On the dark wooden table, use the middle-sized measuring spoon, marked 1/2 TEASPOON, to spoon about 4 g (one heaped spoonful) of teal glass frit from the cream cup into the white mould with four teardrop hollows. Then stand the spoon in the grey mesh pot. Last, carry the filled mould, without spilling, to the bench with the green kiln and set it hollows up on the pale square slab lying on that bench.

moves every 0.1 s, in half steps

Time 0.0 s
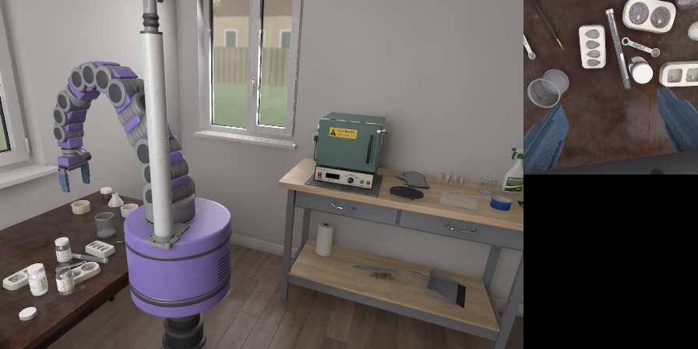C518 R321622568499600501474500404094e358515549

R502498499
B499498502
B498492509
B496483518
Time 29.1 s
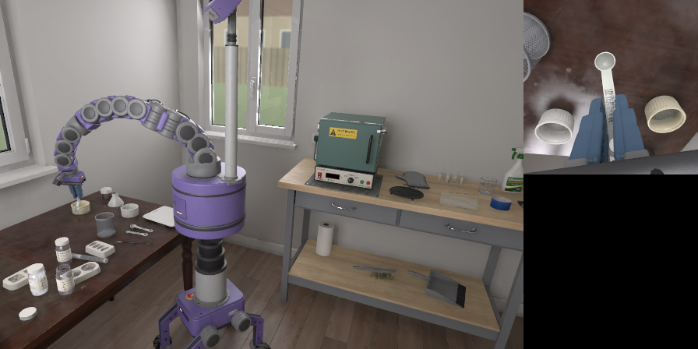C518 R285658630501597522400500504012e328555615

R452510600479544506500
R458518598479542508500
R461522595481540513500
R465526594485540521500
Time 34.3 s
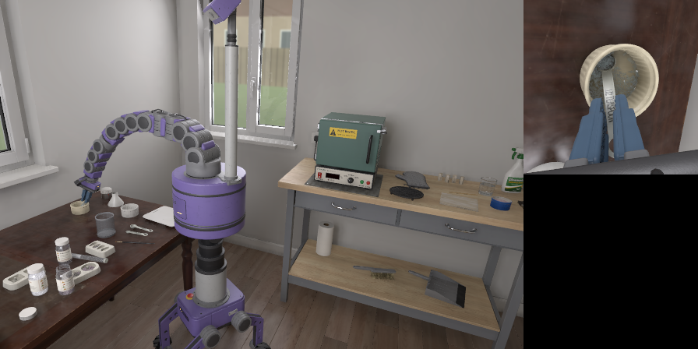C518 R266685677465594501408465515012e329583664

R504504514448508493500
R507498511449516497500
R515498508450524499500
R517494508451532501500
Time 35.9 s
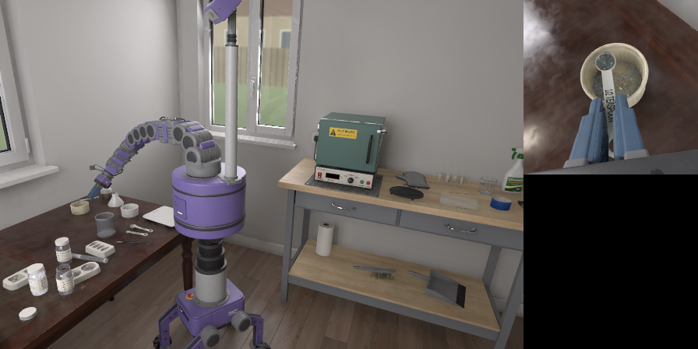C518 R271682682451572451434505575012e342597693

hold
R502496501
hold
hold
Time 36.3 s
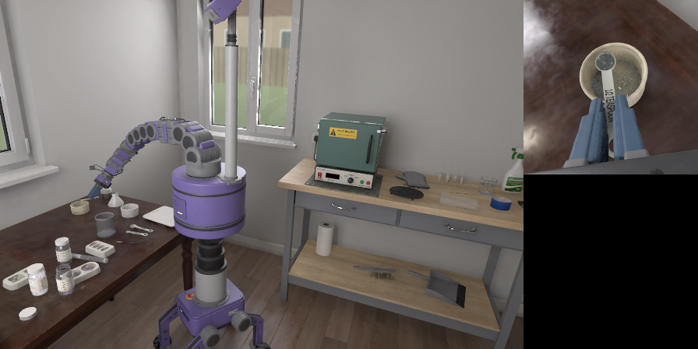C518 R271682683451572451433505575012e342598693

R504494491502498499500
R505490480502494501500
R505486464501486502500
R507480450501478502500
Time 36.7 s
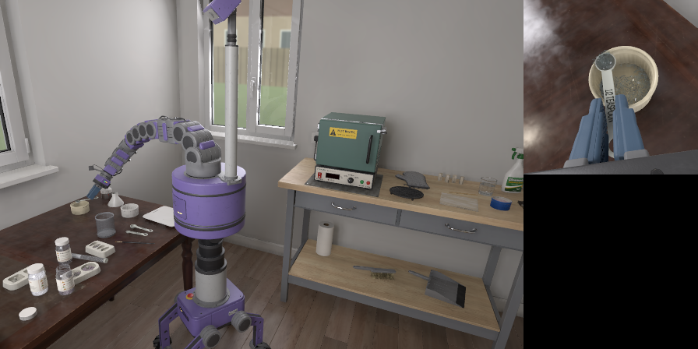C518 R271681678453572449430504571012e341596691

R509476431503472503500
R511472416502466506500
R515472409501462504500
R521474409501460502500
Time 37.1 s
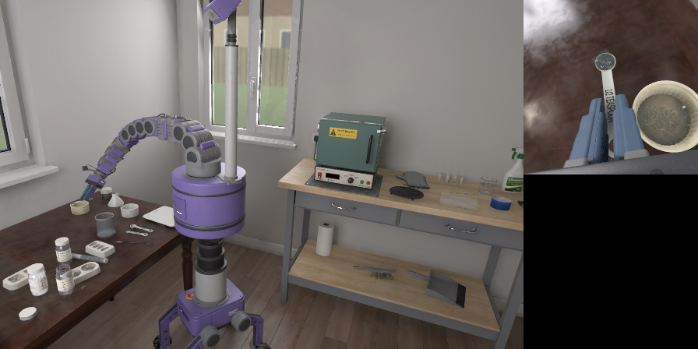C518 R273677661464573441415500552012e337590684

R527478406500458500500
R533484406498458501500e481502468
R536486410498458501500
R540486411498458501500
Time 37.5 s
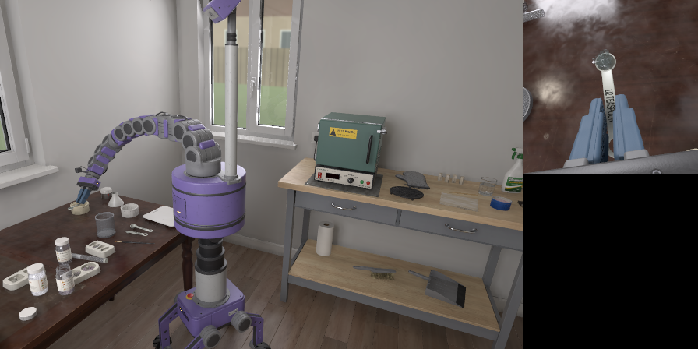C518 R279673641484573433403500523012e332587676

R542492408498458499500
R547494411498458499500
R551494414500458500500
R553496413500458500500
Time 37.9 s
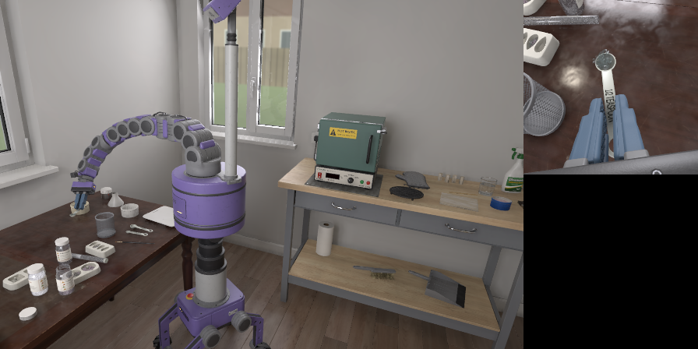C518 R288672622506572431400500491012e328586664

R556500417499458498500
R559502418498458499500
R566504420498458501500
R571508423500460500500
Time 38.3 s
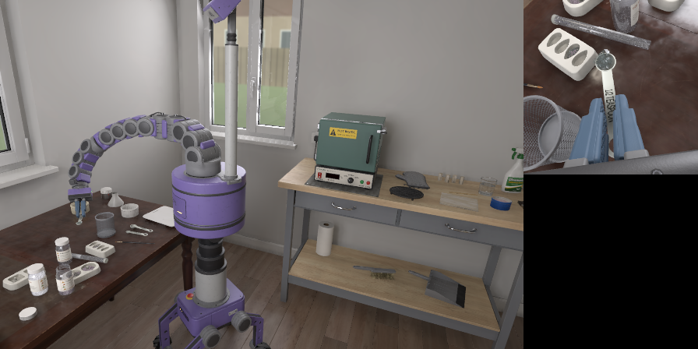C518 R301674603528572436408500460012e325586649

R572510429500462500500
R570512438498464501500
R563510450498470501500
R553508459500476500500
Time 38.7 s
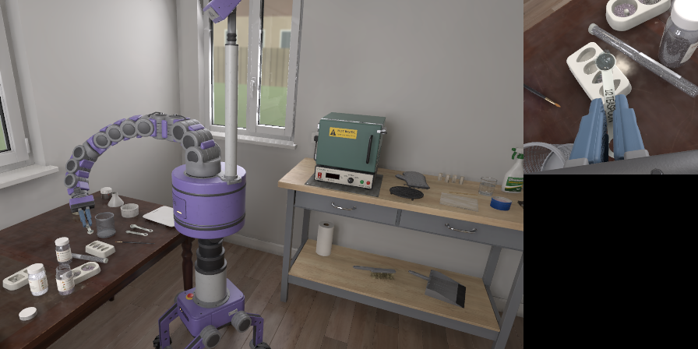C518 R316677589543572446422500438012e325587635

R536504472500484500500
R523502484500490500500
R512500493
hold
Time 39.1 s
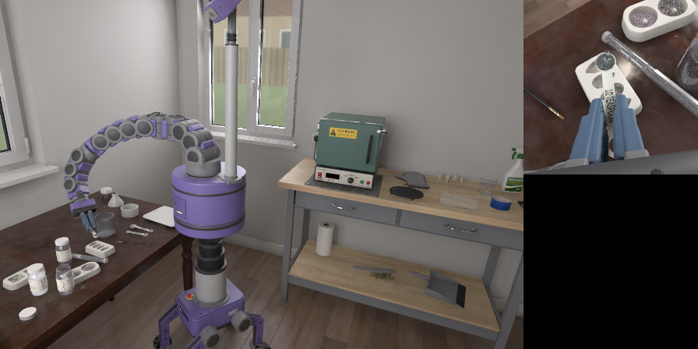C518 R321679585548572450428500431012e325587630

Re510520522
hold
R502494499498500501500
hold
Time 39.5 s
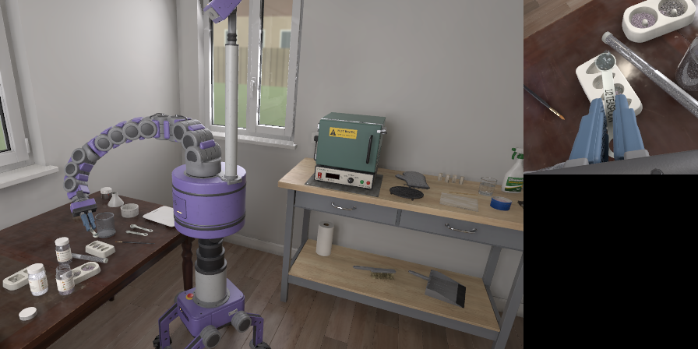C518 R321678585548572450428500431012e327589632

hold
hold
hold
R503498503506500507500
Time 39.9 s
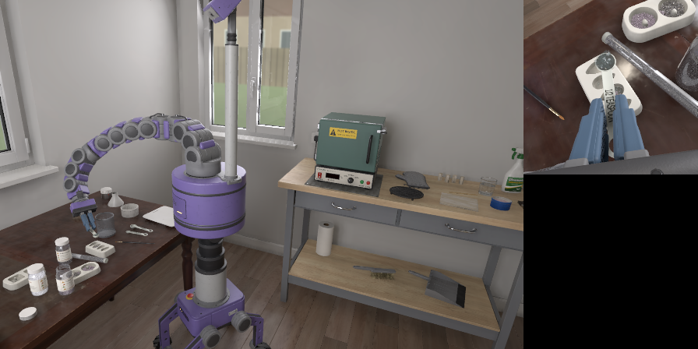C518 R321678585548572450428500431012e327589632

R503498505514500513500
R506498507525500522500
R507498511533500531500
R511498511536500534500
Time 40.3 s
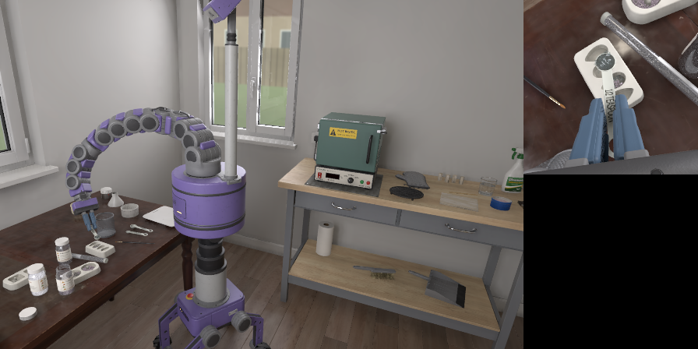C518 R322679586536586463427500431012e332577621

R513500509536500534500
R514498505535500532500e565452371
R513492494535500530500e564460361
R515486486535500530500e575472362
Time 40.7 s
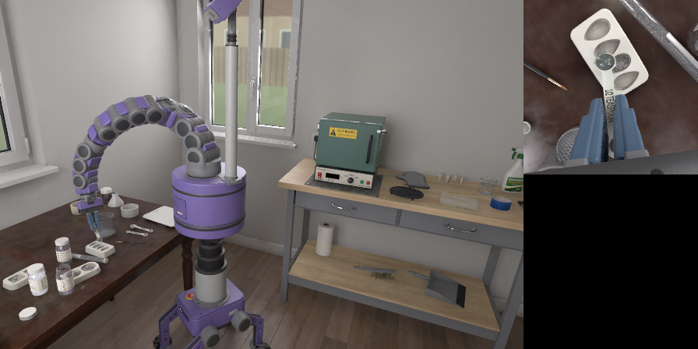C518 R324679588513598487427501432012e346566595

R518484483535498530500e587488369
R518486483535498532500e594498373
R520490482535500532500e589510383
R523492479535500532500e589518391
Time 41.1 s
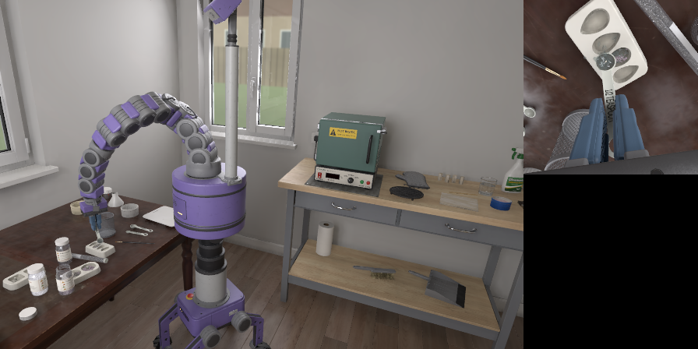C518 R327677585490599513427501432012e365565568

R523492477535500532500e588524402
R521494478530500527500e577528424
R520498482525498522500e563530442
R519498485524498520500e553530451
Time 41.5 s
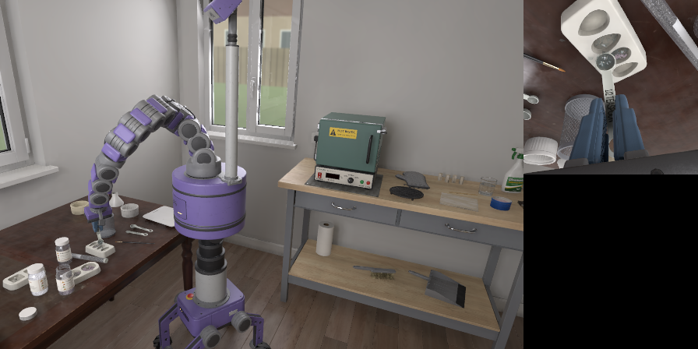C518 R330676581470589534427501432012e381570551

R519498485524500520500e546530455
R517498485525502524500e542534458
R515498486526500526500e537540461
R513498486528500526500e529544469
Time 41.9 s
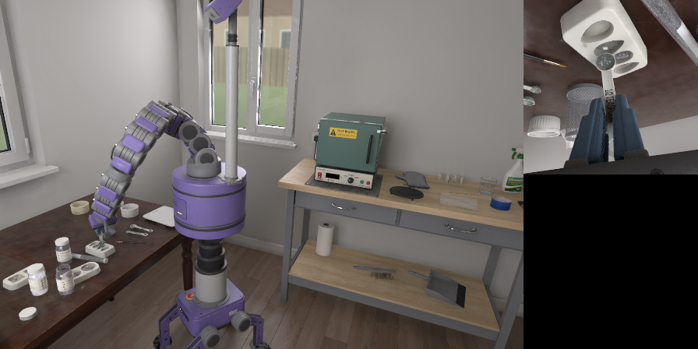C518 R334676577456574550427502432012e391577541

R512498484526500526500e519546472
R514502484526500526500e510552477
R515502488528500526500e499558480
R515504486528500526500e490564480
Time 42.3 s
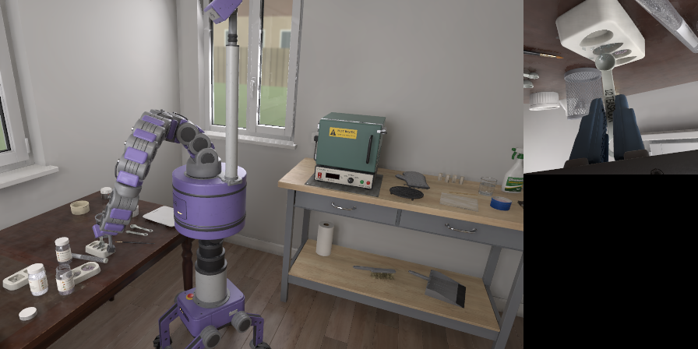C518 R337677573443553563427502432012e395588536

R515506486530500527500e484578477
R513504488528500526500e486576479
R511504493522500521500e489568482
R506500498511500511500
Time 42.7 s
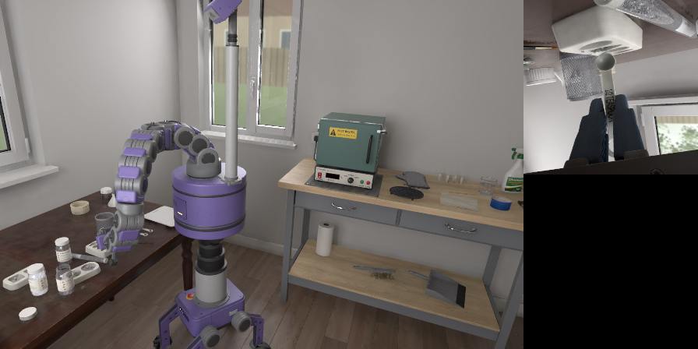C518 R340678569435529571426501432012e392603531

R502496506500500500500
R495488514487500489500
R491482519478502479500
R486480518472502472500
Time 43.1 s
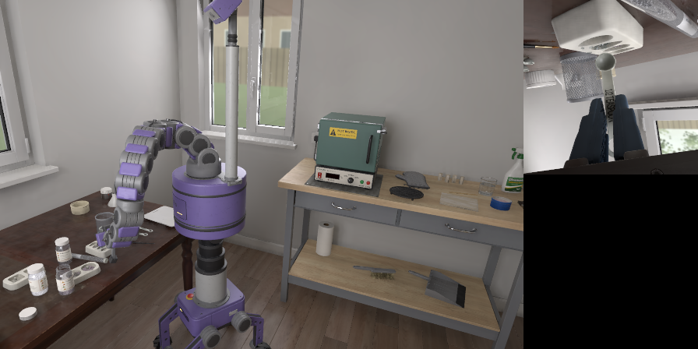C518 R339676571438538568426501432012e394596531

R483478521469502469500
R481478522465500468500
R483480521464500466500
R485482521465500468500
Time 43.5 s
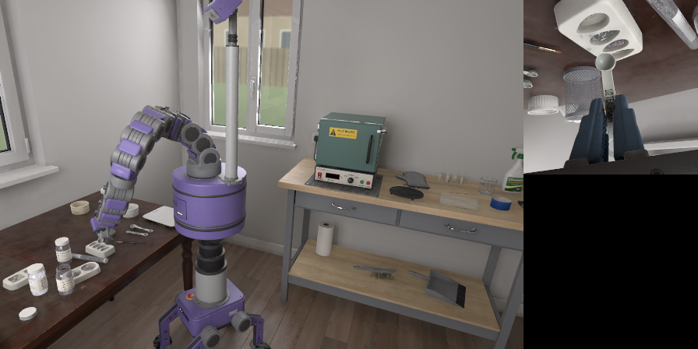C518 R335672576450567555427502432012e390576535

R486486518472502474500
R492492515483502484500
R496494507492500492500
hold
